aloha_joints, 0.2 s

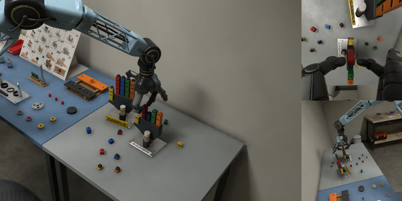R joints 30 40 31 89 -22 55 -27, 795 -112 178, 4 3 -100, 83 56 5, 28, tips 0 -27 157, 30 111 168, 0 24 159, -30 109 169. Torso joints 451. Base. Camera 399 -1164 1022, 30 76 -58, 94 -32 7
[0.525, 0.701, 0.542, 1.550, -0.380, 0.960, -0.479, 0.18, 0.000, -0.027, 0.157, 0.030, 0.111, 0.168, 0.000, 0.024, 0.159, -0.030, 0.109, 0.169, 0.451, 0.000, 0.000, 0.000]

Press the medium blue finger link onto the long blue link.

[0.526, 0.695, 0.543, 1.549, -0.377, 0.966, -0.477, 0.18, 0.000, -0.027, 0.158, 0.030, 0.123, 0.159, 0.000, 0.025, 0.160, -0.030, 0.122, 0.159, 0.451, 0.000, 0.000, 0.000]
